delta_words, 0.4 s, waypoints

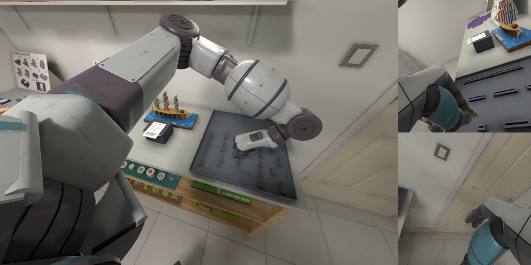R 535 136 73, 0 100 0, 74 0 68, 119, tips 21 -14 152, 30 130 154, 6 130 155. L 171 466 341, -6 99 9, 100 6 3, 0, tips 21 -48 153, 25 -67 155, 9 -55 81. Base. Head 48 44. Camera 552, 0 69 72, 100 0 0

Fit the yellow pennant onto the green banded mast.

R right 0 L left 55 up 25 away 12 ccw 26 tipleft 1t501493498i501507498m500500500 B500500500
